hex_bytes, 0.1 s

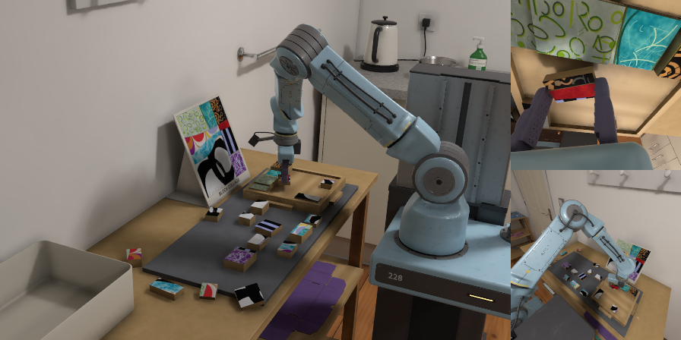R 102 685 1696, 0 100 0, 1 0 100, 49. Camera 757, 1 37 93, 100 -3 0

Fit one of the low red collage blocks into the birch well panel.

7E981B7AA8007FF83872F
